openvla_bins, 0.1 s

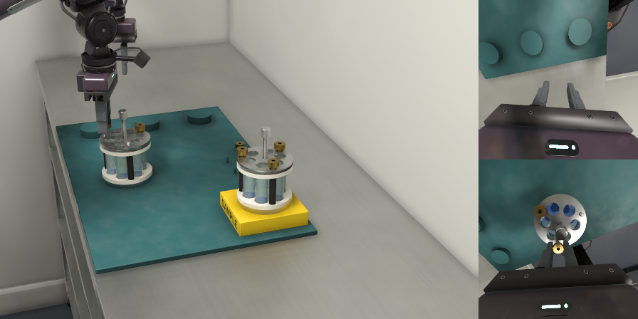R -276 -71 1551, -1 90 44, -3 44 -90, 20. L -301 -219 1840, 0 90 44, -100 1 -3, 35. Base. Camera 748, 0 -90 -44

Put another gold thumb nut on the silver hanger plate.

128 131 129 128 128 128 0 128 128 128 128 128 128 82 128 128 128
